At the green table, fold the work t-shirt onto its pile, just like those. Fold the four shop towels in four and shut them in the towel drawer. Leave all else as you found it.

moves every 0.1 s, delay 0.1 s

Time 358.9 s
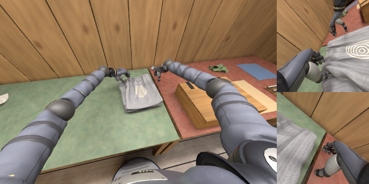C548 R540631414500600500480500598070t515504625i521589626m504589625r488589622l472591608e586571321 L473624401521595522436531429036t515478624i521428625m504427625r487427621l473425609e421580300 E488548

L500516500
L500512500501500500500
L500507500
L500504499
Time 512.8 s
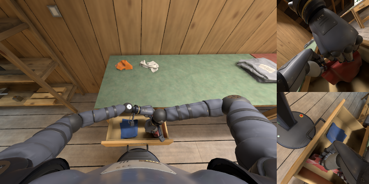C552 R526668298547588501412547498000t513537625i522551626m501551626r487548622l472549610e598584300 L526668324546589501412547498000t517458624i521443626m503448625r488453622l473450609e417609290 E500552

R486514499 L487514499e497507489
R487514500 L487514499e498507490
R488514499 L487515499e498507490
R489515499 L488515500e500507491
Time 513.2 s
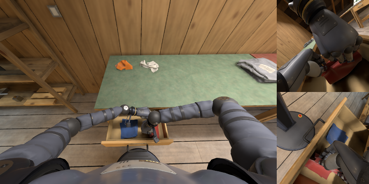C552 R520674298547588501412547498000t513537625i522551626m501551626r487548622l472549610e592588301 L520674324547589501412547498000t517458624i521443626m503448625r488453622l473450609e415611286 E500552

R489516500 L489515500e501507492
R490516500 L490516499e502507492
R489515499 L489516500e502506492
R488514499 L489515500e502505493
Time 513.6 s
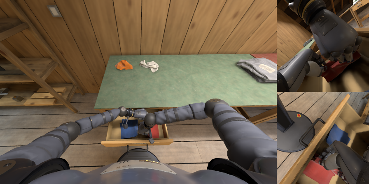C552 R516680297547588501412547498000t513537625i522551626m501551626r487548622l472549610e586593301 L515680323547589501412547497000t517458624i521443626m503448625r488453622l473450609e415614282 E500552

R488514499 L488514500
R489512500 L489512499
R490510500 L490510500
R491508500 L492508500
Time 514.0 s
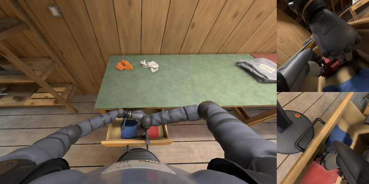C552 R511686297547588501412547498000t513537625i522551626m501551626r487548622l472549610e580597301 L510686323547589501412547497000t517458624i521443626m503448625r488453622l473450609e416616279 E500552

R494505500 L494506500
R497502500
hold
L500500500
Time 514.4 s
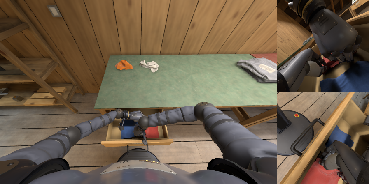C552 R508689297547588501412547498000t513536625i522551626m501551626r487548622l472549610e577599301 L507689323547588501412547498000t517458624i521443626m503448625r488453622l473450609e416617278 E500552

hold
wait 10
Rt506536483i497481491m504488494l500501500 Lt503471484i499520491m502508496r500499500
Rt504525489i498490495m503495496r500504500l499505500 L499499500t501482491i499513495m501502498r499494501l499495501
R499499500t502505497i499505499m501507498r500510500l499514501 L499498500t499501498i500500498m501492500r499487501l499488501
